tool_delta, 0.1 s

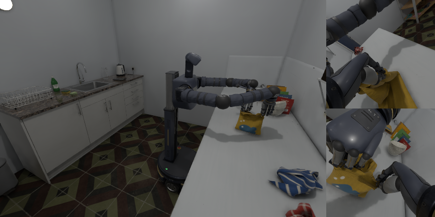R 723 485 966, -2 100 -2, 58 3 82, 0, tips 16 39 124, 22 52 126, 6 50 125, -12 47 122, -28 48 109. L 617 485 1041, -8 99 -11, 57 13 81, 0, tips 15 -38 125, 22 -52 126, 6 -52 127, -12 -47 121, -28 -49 110. Base. Camera 1525, -1 41 91, 100 1 0

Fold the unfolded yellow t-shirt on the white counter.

R500525506500499500500t505540477i496477488m499489494r500500500l500500500 L500525504501501500500t505459477i497525488m498513493r500500500l500499500
